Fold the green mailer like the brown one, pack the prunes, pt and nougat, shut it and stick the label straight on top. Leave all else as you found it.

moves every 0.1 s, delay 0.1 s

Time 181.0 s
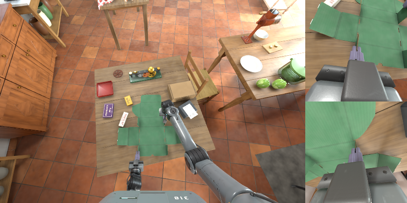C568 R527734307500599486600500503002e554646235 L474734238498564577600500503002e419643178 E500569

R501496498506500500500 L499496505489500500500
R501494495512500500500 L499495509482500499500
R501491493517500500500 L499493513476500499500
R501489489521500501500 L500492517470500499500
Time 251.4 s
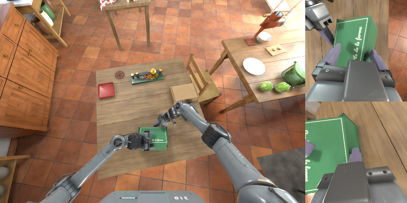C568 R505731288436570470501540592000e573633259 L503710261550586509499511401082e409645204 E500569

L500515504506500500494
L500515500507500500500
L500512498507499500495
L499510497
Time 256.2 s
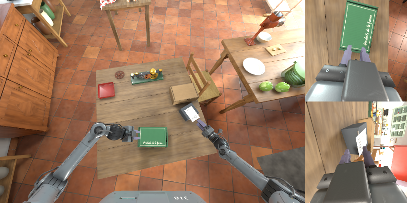C569 R593727297455541580480409535041e621628205 L478703267550587500500500400030e396639210 E500569

R491498517500499500490
R494499509
R497499505
R499499503
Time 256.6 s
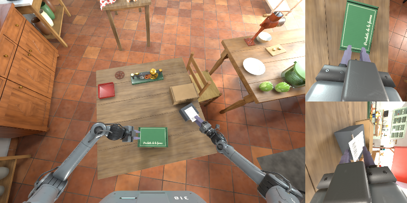C568 R590726303454541579480409535038e620629209 L478703267550587500500500400030e396639210 E500569

hold
hold
R500500500500500500470
hold
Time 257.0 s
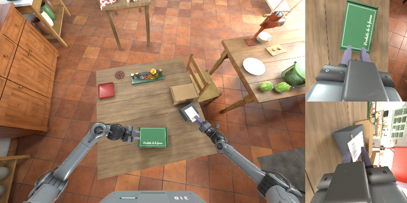C568 R589726304454541579479409535017e620629210 L478703267550587500500500400030e396639210 E500569

hold
hold
hold
hold
R500495500
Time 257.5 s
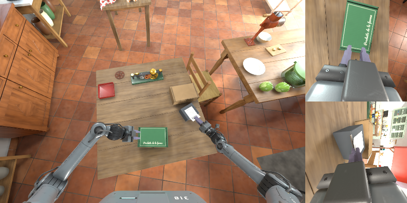C568 R589726304454540579480409535000e620629210 L478703267550587500500500400030e396639210 E500569

R500488500
R500480501
R499474500
R496464495500501500500
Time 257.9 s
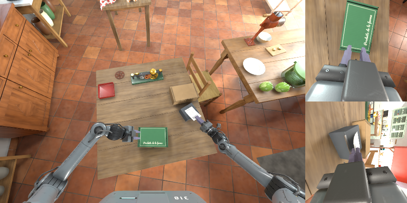C568 R589719304454541579479409535000e624626208 L478703267550587500500500400030e396639210 E500569

R492458488500503500500
R477468480500506501500
R460484474500508501500
R449495471501510500500e488513480
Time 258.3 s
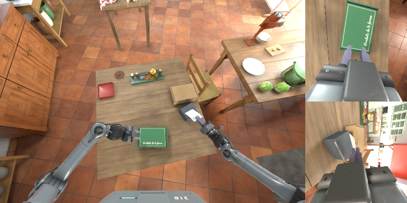C568 R579704296461541582483409538000e632616199 L478703267550586500500500400030e396639210 E500569

R449499471501511500500
R451500471500511500500
R450500470500511500500
R450499471500511500500
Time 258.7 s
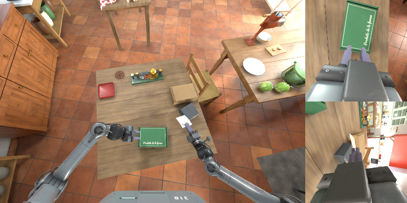C568 R557704283475541588489409540000e621626189 L478703267550587500500500400030e396639210 E500569

R450499471500511501500
R451500471501511500500
R450500470501511500500
R449501472500510500500
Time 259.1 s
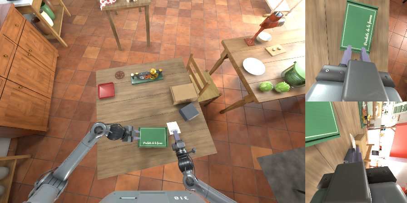C568 R536704270490541591496409540000e599637177 L478703267550587500500500400030e396639210 E500569

R451502475500509500500 L502500501500500500496
R452505481500508500500 L509502504500500503500
R452509487500505500500 L518504507500500507487
R454513494 L529505511500500511500
